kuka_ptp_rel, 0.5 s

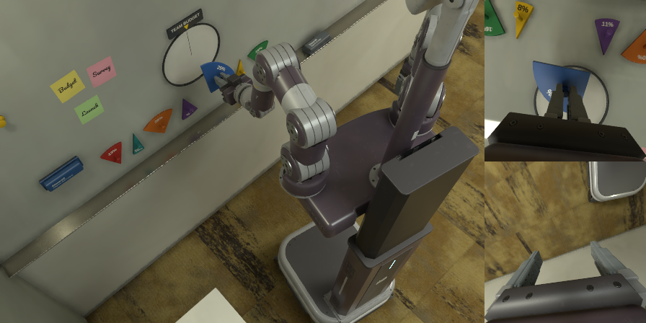R joints 49 40 39 88 0 13 -49, 296 -459 853, 0 0 -100, 0 100 0, 94. L joints -3 -3 67 103 12 -58 -3, 513 204 1087, 94 13 -33, -14 99 0, 13. Torso joints 795. Base. Camera -430 583 2237, 47 -21 -86, -49 -87 -6

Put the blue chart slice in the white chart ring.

R: PTP_REL {A1 0.01, A2 0.61, A3 0.09, A4 -0.41, A5 0.03, A6 -0.29, A7 -0.04}
L: PTP_REL {A1 -4.85, A2 -0.20, A3 -1.59, A4 -2.06, A5 7.38, A6 -12.82, A7 -2.46}
L: GRIP(0.2)
SET_torso({t1 3.6})
